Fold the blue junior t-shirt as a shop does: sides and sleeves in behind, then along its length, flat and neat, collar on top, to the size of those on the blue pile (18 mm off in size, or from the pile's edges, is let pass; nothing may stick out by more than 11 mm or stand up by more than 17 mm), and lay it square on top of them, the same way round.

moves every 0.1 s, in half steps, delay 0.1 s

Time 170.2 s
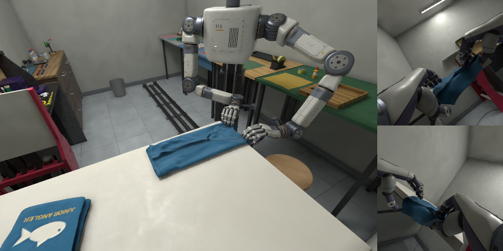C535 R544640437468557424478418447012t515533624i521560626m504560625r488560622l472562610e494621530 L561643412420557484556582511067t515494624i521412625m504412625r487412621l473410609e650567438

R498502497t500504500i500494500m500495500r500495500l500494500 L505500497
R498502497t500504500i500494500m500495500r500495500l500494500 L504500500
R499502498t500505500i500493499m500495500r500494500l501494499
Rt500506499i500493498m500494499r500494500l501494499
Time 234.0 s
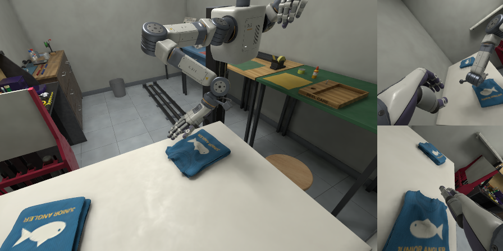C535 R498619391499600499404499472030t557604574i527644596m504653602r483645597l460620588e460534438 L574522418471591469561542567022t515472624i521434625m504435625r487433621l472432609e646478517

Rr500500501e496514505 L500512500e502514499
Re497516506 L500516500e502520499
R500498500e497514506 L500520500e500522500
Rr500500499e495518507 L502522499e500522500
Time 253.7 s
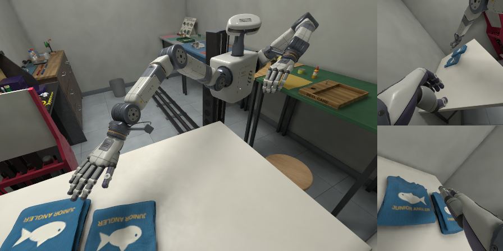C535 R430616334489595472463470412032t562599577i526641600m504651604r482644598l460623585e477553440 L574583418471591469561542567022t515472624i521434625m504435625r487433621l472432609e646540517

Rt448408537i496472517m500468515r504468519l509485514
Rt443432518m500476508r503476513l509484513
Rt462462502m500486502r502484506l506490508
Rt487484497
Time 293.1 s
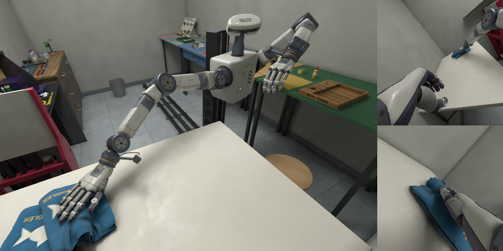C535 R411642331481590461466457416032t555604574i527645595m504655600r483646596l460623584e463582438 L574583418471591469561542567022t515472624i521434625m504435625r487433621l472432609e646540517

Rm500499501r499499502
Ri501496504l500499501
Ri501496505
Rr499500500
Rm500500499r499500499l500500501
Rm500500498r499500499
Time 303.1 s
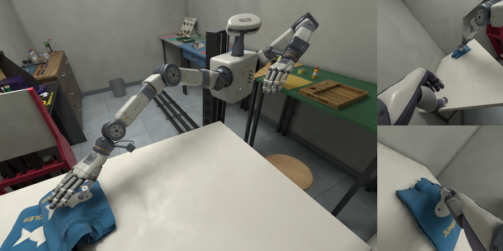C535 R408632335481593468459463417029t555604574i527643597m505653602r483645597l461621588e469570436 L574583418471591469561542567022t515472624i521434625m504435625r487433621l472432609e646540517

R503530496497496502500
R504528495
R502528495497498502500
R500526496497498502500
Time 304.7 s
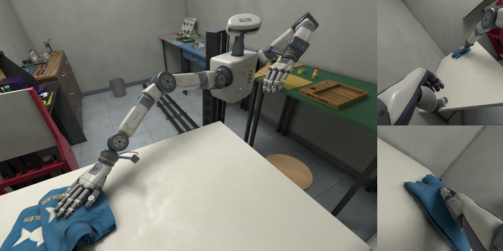C535 R408642333479590461463456418030t555604574i526644596m504654602r482645597l460623585e463581439 L574583418471591469561542567022t515472624i521434625m504435625r487433621l472432609e646540517

Ri501497504l500501499
Rl501498503
Ri501496505l501497505
Rr500498502
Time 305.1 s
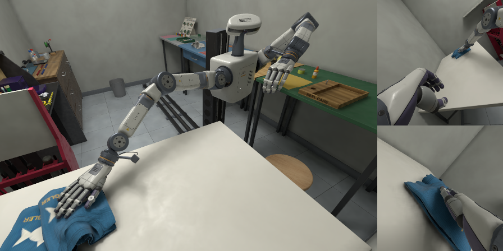C535 R408642333479590461463456418030t555604574i526644596m504654602r482645597l460623583e463581439 L574583418471591469561542567022t515472624i521434625m504435625r487433621l472432609e646540517

Ri502496504l500499502
Ri502496504l500500501
hold
hold
R503512496
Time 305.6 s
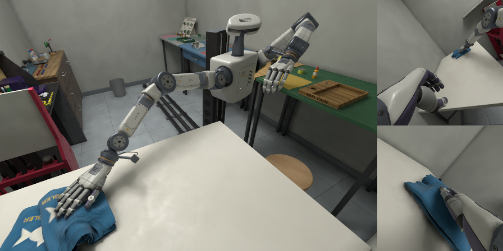C535 R408642333479590461463456418030t555604574i527644597m504653602r482644598l460623585e463581439 L574583418471591469561542567022t515472624i521434625m504435625r487433621l472432609e646540517

R503512494
R504512491r501499501
R505512488
R507512487r501500501
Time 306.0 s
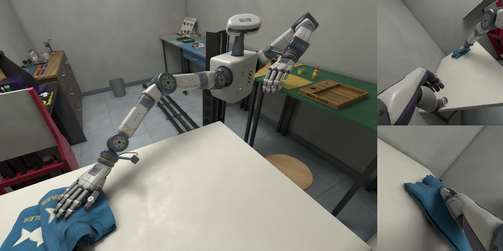C535 R408642332479590461463456418030t555604574i527643597m504653602r482644598l460623585e463582438 L574583418471591469561542567022t515472624i521434625m504435625r487433621l472432609e646540517

R506512485i501496504m500499501
R505512488
R503512489r500499500
R504512491r500501498
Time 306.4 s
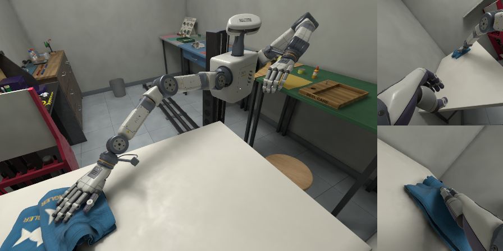C535 R409642330479590461463456418029t555604574i526643597m504653603r483645598l460623585e465583435 L574583418471591469561542567022t515472624i521434625m504435625r487433621l472432609e646540517

R505512493r500500499
Ri502497503
Ri502498503r500499501
hold
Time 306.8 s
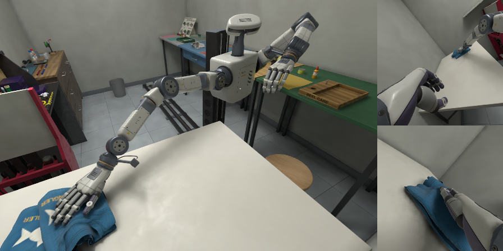C535 R409642328479590461463456418029t555604574i526643597m504653603r482645597l460623585e466584434 L574583418471591469561542567022t515472624i521434625m504435625r487433621l472432609e646540517

Rm500500499
hold
Rm500501499
Rr500500501l501499501
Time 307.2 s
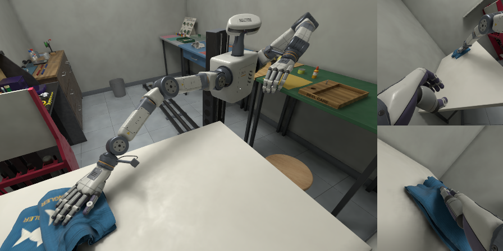C535 R409642328479590462463456418029t555604574i527644597m504653602r482645597l460623585e466584434 L574583418471591469561542567022t515472624i521434625m504435625r487433621l472432609e646540517

hold
hold
hold
Ri501496503r501500500
hold
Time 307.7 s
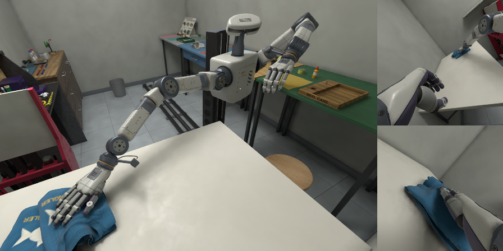C535 R409642328479590462463456418030t555604574i527644597m504654601r482646597l460623585e466584434 L574583418471591469561542567022t515472624i521434625m504435625r487433621l472432609e646540517

hold
Rr500499500
hold
R503502501r500498501
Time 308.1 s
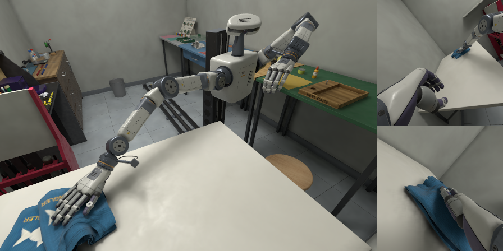C535 R409643328479590462463457418030t555604574i527643596m504654601r483646597l460623585e466584434 L574583418471591469561542567022t515472624i521434625m504435625r487433621l472432609e646540517

R503490501500498500500m500499501
R503476501498498501500i501497504r500499501
R504462500496500500500
R504450500494500501500i501499502r500501500
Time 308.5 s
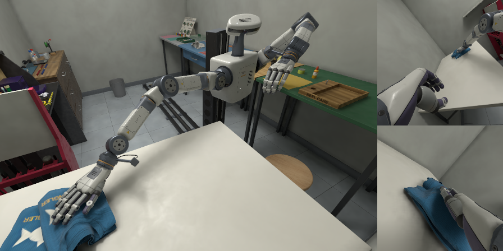C535 R410641328479590461463456418028t555604574i527641599m504653602r483644598l460622586e466583435 L574583418471591469561542567022t515472624i521434625m504435625r487433621l472432609e646540517

R505444502492500502500i500501499l500500499
R507440501490500503500i499503497
R509438500490500503500l499501499
R511438499490500503500i499502498l499500500
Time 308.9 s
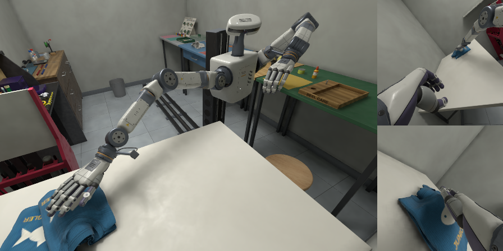C535 R410631328478587457464451421028t555604574i528641599m504653602r483645598l461622585e465576438 L574583418471591469561542567022t515472624i521434625m504435625r487433621l472432609e646540517

R512442498490502503500
R512444498490502503500l500500501
R512448498492500502500l500501500
R512452498492500502500
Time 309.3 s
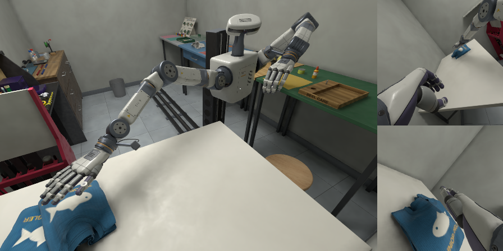C535 R412620328476584451464446424029t555604574i527643597m504653602r483645598l460623585e466569440 L574583418471591469561542567022t515472624i521434625m504435625r487433621l472432609e646540517

R511460499494500501500l500500499
R508472498495500503500l500499500
R504486500498500501500
Rl500499501
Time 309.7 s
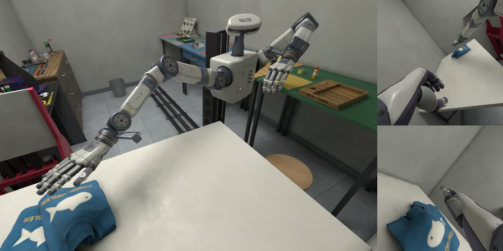C535 R414611327475581448465442427029t555604574i527643597m504653602r483645598l460622587e467565442 L574583418471591469561542567022t515472624i521434625m504435625r487433621l472432609e646540517

Rl500502497
hold
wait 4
R500498500
hold
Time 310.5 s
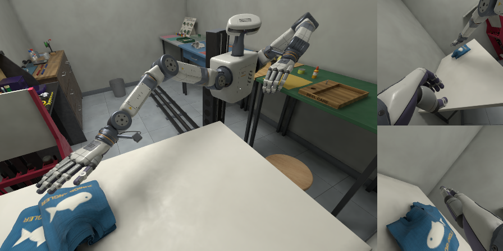C535 R415611327474581448465442427029t555604574i527643597m504653602r483645598l461621588e467564443 L574583418471591469561542567022t515472624i521434625m504435625r487433621l472432609e646540517

hold
B500500495
B500500481
B500500462
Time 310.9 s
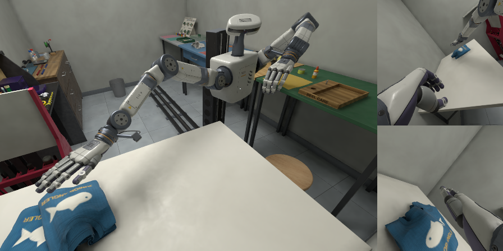C535 R413611328474581448464442427029t555604574i527643597m504653602r483645598l461621588e467564443 L573583418471591469562542566022t515472624i521434625m504435625r487433621l472432609e646540516

B500500450
B500500450
B500500461
B500500480
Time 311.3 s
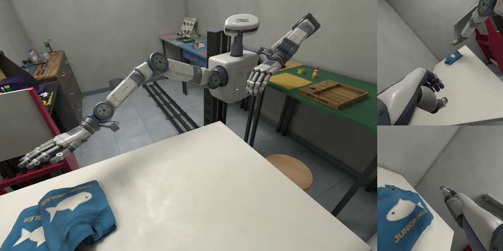C535 R386611350468581452455442433029t555604574i527643597m504653602r483645598l461621588e455564455 L556583417467591473570542557022t515472624i521434625m504435625r487433621l472432609e642540506

hold
hold
hold
hold
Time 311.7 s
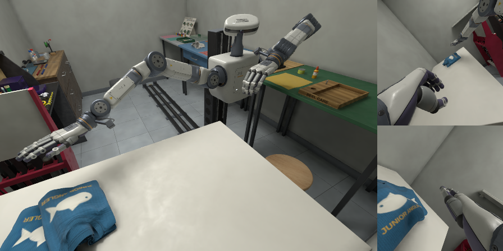C535 R382611353466581452453442433029t555604574i527643597m504653602r483645598l461621588e452564459 L554583417467591474571542556022t515472624i521434625m504435625r487433621l472432609e641540503

hold
R500504500l500499501 L500504500
R500516500l499502497e500516500 L500516500e500516500
R500534500e500534500 L500534500e500534500
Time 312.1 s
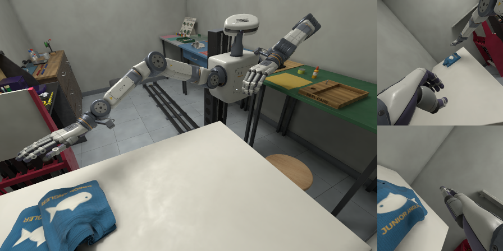C535 R382611353466581452453442433029t555604574i527643597m504653602r483645598l461620589e452564458 L554583417467591474571542556022t515472624i521434625m504435625r487433621l472432609e641540503

R500550500e500548500 L500548500e500548500
R500548500l500503496e500548500 L499548498e500548500
R500536500e500538500 L500536500e498538501
hold
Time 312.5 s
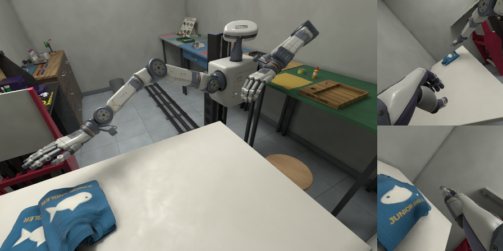C535 R382620353466581452453442433029t555604574i527643597m504653602r483645598l461621588e452572458 L554592417467591474571542556022t515472624i521434625m504435625r487433621l472432609e641547503

hold
hold
hold
hold
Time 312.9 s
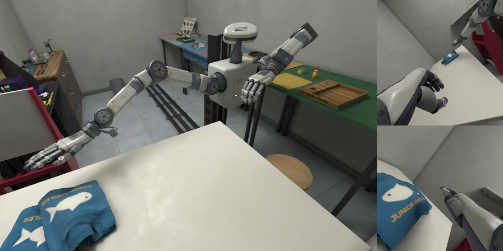C535 R382620353466581452453442433029t555604574i527643597m504653602r483645598l461621588e452574458 L554593417467591474571542556022t515472624i521434625m504435625r487433621l472432609e641550503

Rt501500500l500500499
Rt513490506i499495506m500497503
Rt523464522i497483516m500486512r501493506
Rt512434540i496475521m500473518r503483514l503497503
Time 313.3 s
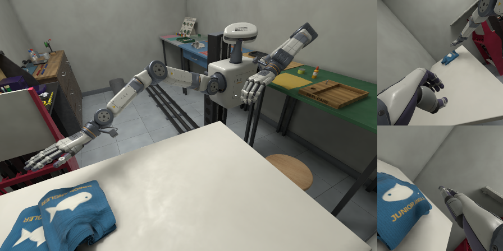C535 R382621353466581452453442433032t562600577i526641600m504651604r483645598l461619590e452574458 L554593417467591474571542556022t515472624i521434625m504435625r487433621l472432609e641550503

Rt476413545i496468521m500465517r504476518l507492508
Rt445416530m500470512r503474516l509490509
Rt449445512m500479505r502482509l506494505
Rt470470499r501486506l504494504
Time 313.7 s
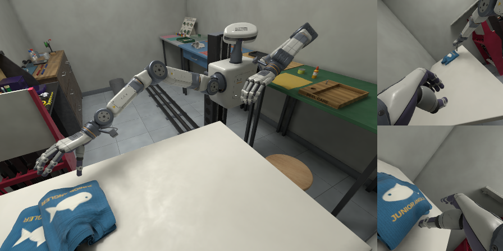C535 R382621353466581452453442433090t539506626i522608623m504614624r487617618l469610598e452574458 L554593417467591474571542556022t515472624i521434625m504435625r487433621l472432609e641550503

Rt488488497l502496503
R499502498t492506500i499494502m500492501r500488502l502492505
R498504497498500501500t494512501i499488502m500486501r500486500l502490506
R496508493495500503500t497512501i500488501
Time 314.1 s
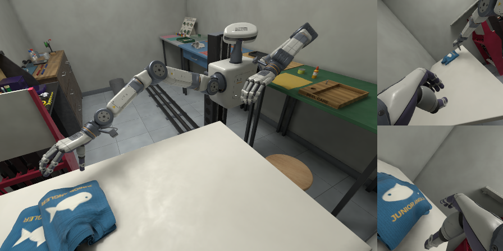C535 R382621353466581452453442433095t517493624i521603625m504603625r487603622l472603603e452574458 L554593417467591474571542556022t515472624i521434625m504435625r487433621l472432609e641550503

R494510490493500504500t499509500i500490500m500488500r500489500l501491504
R491512489491500505500t500503500i500493499m500496500r500494500l500493503
R490512487492500507500t500503500i500497500m500496500r500495500l500498501
R489514485490500508500t500499500i500502500m500500499l500498501
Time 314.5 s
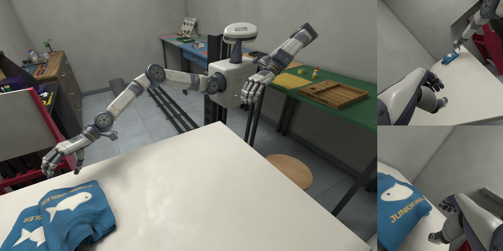C535 R381622351464578449455438436071t515503625i521589626m504590626r487590622l472592608e450579459 L554593417467591474571542556022t515472624i521434625m504435625r487433621l472432609e641550503

R490514483490500508500t500506500i500499500m500497500
R491516480488500507500t500502500m500499500r500499500
R491516480488500507500t500506500m500498500
R491514480488500507500t500498500i500501500m499500500
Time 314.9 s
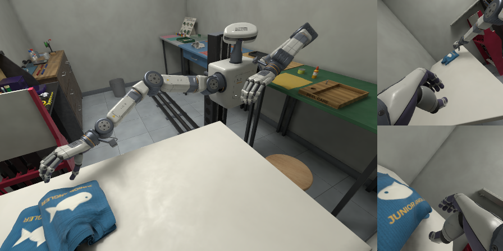C535 R379625347461573444458432440067t515507625i521588626m504588625r487589621l473591609e446588459 L554593417467591474571542556022t515472624i521434625m504435625r487433621l472432609e641550503

R492514477489500509500t500499500i500500499
R495510475489500509500i500499500m500501500
R498510471490500508500i500499500
R499506473493500504500
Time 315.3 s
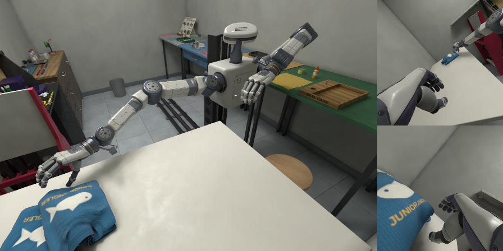C535 R377627343457566439462425445067t515506625i521588625m504588625r487589621l473591609e445599458 L554593417467591474571542556022t515472624i521434625m504435625r487433621l472432609e641550503

R501504472497500502500
R502502474
R504500475
R506500478
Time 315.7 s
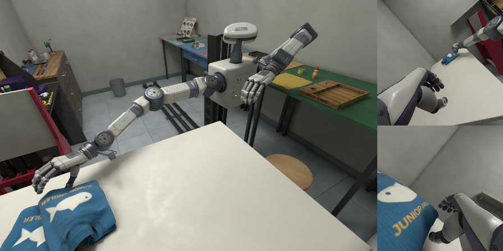C535 R377628338456565437463424447067t515506625i521588625m504589625r487589621l473591609e447605452 L554593417467591474571542556022t515472624i521434625m504435625r487433621l472432609e641550503

R507500480
R508500482
R506500483
R507500487
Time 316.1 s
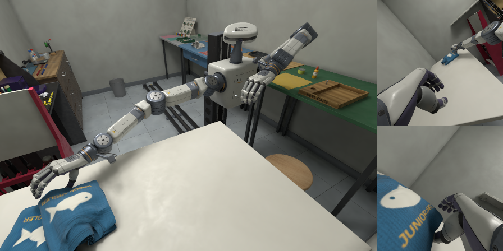C535 R379628334456565437463424447067t515506625i521588625m504589625r487589621l473591609e450608448 L554593417467591474571542556022t515472624i521434625m504435625r487433621l472432609e641550503

R504500491
hold
hold
hold
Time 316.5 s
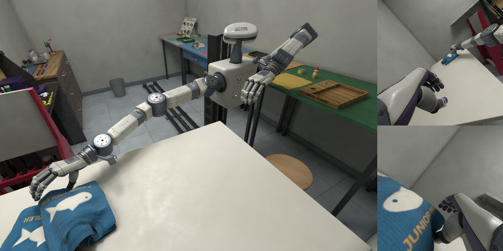C535 R379628332456564437463424447067t515506625i521588625m504589625r487589621l473591609e451610446 L554593417467591474571542556022t515472624i521434625m504435625r487433621l472432609e641550503

hold
hold
hold
R502500499
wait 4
Rt500503500i500495500m500495500r500495500l500495500
hold
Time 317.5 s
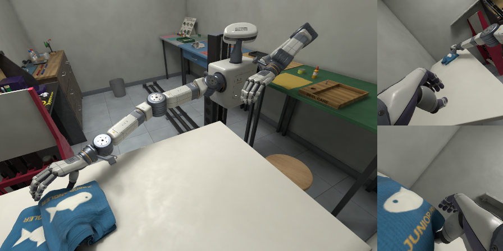C535 R380628332456564437463424447067t515506625i521588625m504589625r487589621l473591609e451610446 L554593417467591474571542556022t515472624i521434625m504435625r487433621l472432609e641550503

R498500501i500495500m500495500r500495500l500495500
Rt500503500i500495500m500495500r500495500l500495500
Ri500495500m500495500r500495500l500494500
Rt500503500i500495500m500495500r500495500l500495500
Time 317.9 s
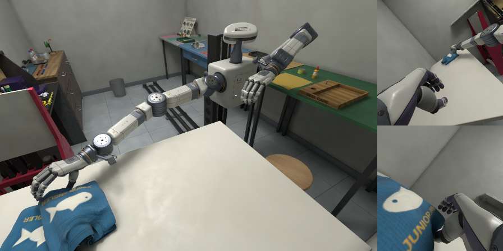C535 R379628333456564437463424447059t515509625i521582625m504583625r487583621l473584609e451610446 L554593417467591474571542556022t515472624i521434625m504435625r487433621l472432609e641550503

R497500499t500503500i500495500m500495500r500495500l500495500
Rt500503500i500495500m500495500r500495500l500494500
Rt500504500i500495500m500495500r500495500
R500500500500502500500t500505500i500495500m500495500r500495500l500495500
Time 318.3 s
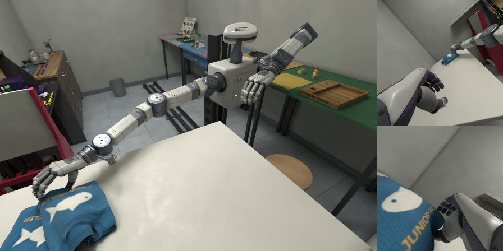C535 R379628332456564437463424447049t515512625i521576625m504576625r487576621l473577609e452610445 L554593417467591474571542556022t515472624i521434625m504435625r487433621l472432609e641550503

R498500501i500495500m500495500r500495500l500495500
Rt500505500i500495500m500495500r500495500l500495500
R497500499t500506500i500495500m500495500r500495500l500495500
Rt500506500i500494500m500495500r500495500l500495500
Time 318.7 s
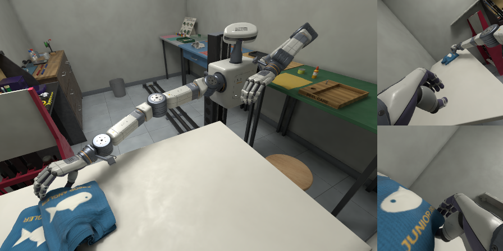C535 R379628333456564438463424448038t515517625i521570626m504570625r487570621l472570609e452610445 L554593417467591474571542556022t515472624i521434625m504435625r487433621l472432609e641550503

R497500499t500506500i500494500m500495500r500495500l500495500
Rt500507500i500494500m500495500r500495500l500495500
Rt500507500i500494500m500495500r500495500l500495500
Rt500507500i500494500m500495500r500495500l500495500
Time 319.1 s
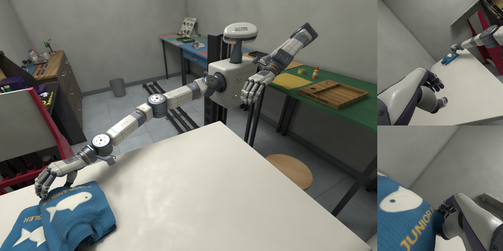C535 R378628332456564438463424448025t515524625i521563626m504564625r487564621l472564609e452611444 L554593417467591474571542556022t515472624i521434625m504435625r487433621l472432609e641550503

R498500501500502500500t500507500i500493500m500495500r500495500l500495500
Rt500507499i500493499m500495500r500495500l500495500
Rt500507499i500492499m500495500r500495500l500495500
Rt500508499i500492499m500495500r500495500l500495500
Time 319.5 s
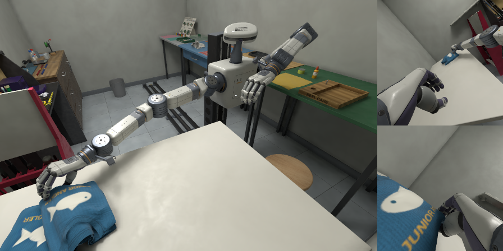C535 R378628332455564438462423448012t515531625i521558626m504558626r487558622l472558609e452611444 L554593417467591474571542556022t515472624i521434625m504435625r487433621l472432609e641550503

Ri500492499m500494500r500495500l501495500
Rt500502499i500496498m500494499r500495500l501495500
Rm500493499r500495500l501495500
Rt500505499i499496498m500495499r500495500l500497500
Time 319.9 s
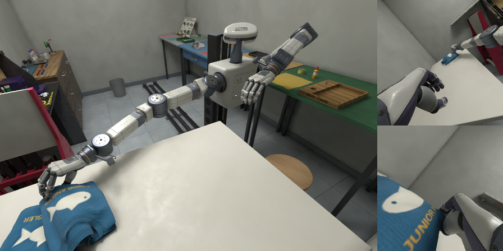C535 R378627333455564438462423448007t515532625i522555627m504553626r487552622l472552609e452611444 L554593417467591474571542556022t515472624i521434625m504435625r487433621l472432609e641550503

Rt501515496i499491497m500498498
Rt502523493i499487495m500497497
Rt503529490i498484494m501495496
Ri498484494
